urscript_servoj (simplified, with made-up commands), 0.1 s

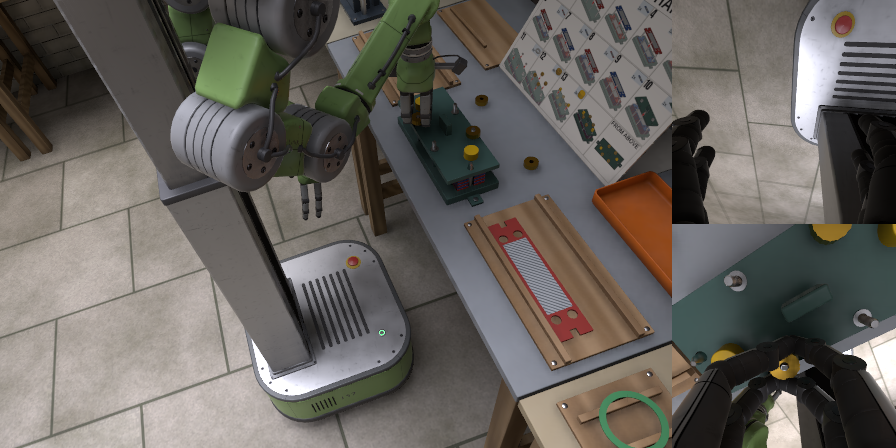R joints -38 -51 86 72 128 138 -77, 316 -16 884, 0 0 -100, -47 -88 0, 0, tips 20 3 142, 18 8 148, -18 0 144, -18 -6 147. L joints -17 -38 10 75 17 -74 129, 66 215 525, -24 12 -96, -2 -99 -12, 126, tips 18 74 147, 18 -74 147, -18 -74 147, -18 74 147. Torso joints 714. Base. Camera 21 -769 1601, 7 62 -78, 94 -30 -15
right: servoj([-0.6559, -0.8818, 1.4980, 1.2619, 2.2268, 2.4031, -1.3399])
right: rq_move(255)
right: set_thumb([0.020, 0.003, 0.142])
right: set_index([0.018, 0.008, 0.148])
right: set_middle([-0.018, 0.000, 0.144])
right: set_ring([-0.018, -0.006, 0.147])
left: servoj([-0.2906, -0.6575, 0.1717, 1.3055, 0.3038, -1.2880, 2.2527])
left: rq_move(0)
left: set_thumb([0.018, 0.074, 0.147])
left: set_index([0.018, -0.074, 0.147])
left: set_middle([-0.018, -0.074, 0.147])
left: set_ring([-0.018, 0.074, 0.147])
set_torso([0.714])
set_base([0.000, 0.000, 0.0000])

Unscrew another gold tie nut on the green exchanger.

right: servoj([-0.6554, -0.8896, 1.5080, 1.2581, 2.2301, 2.3969, -1.8596])
right: set_thumb([0.019, 0.029, 0.121])
right: set_index([0.018, -0.042, 0.103])
right: set_middle([-0.018, -0.041, 0.106])
right: set_ring([-0.018, 0.042, 0.103])
left: servoj([-0.2898, -0.6571, 0.1717, 1.3051, 0.3037, -1.2880, 2.2521])
